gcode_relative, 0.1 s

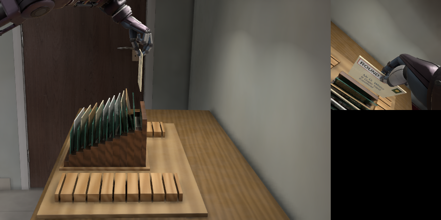R 615 26 362, 6 -1 -100, 100 1 6, 0, tips 13 34 104, 20 45 105, 5 46 105, -9 35 47, -18 35 43. Base. Camera 574 -1237 521, 10 96 -26, 100 -9 4

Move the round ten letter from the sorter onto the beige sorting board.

G91 G1 X-5.9 Y-22.5 Z2.4 A0.4 B-0.2 C-0.1 S0.0
